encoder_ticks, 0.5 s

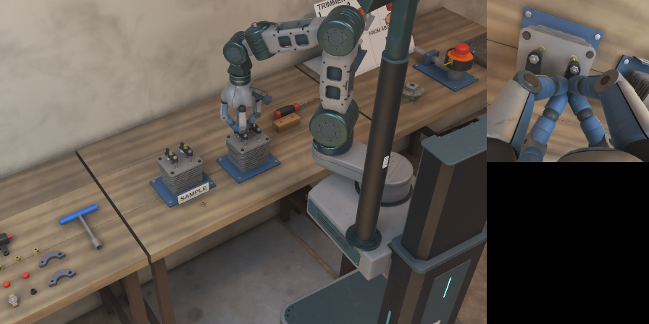R joints -27 -10 -6 125 0 61 -29, 427 244 979, 0 0 -100, 40 92 0, 6, tips 0 -11 157, 12 0 157, 0 13 157, -13 0 157. Torso joints 568. Base. Camera -764 876 2018, 66 -35 -66, -49 -87 -2
1739,1931,1975,3467,2047,2748,1717,6,0,-11,157,12,0,157,0,13,157,-13,0,157,568,0,0,2048

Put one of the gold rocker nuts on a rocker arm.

1621,2118,1977,3467,2049,2747,2430,0,0,-7,156,4,1,153,0,7,154,-6,1,153,568,0,0,2048
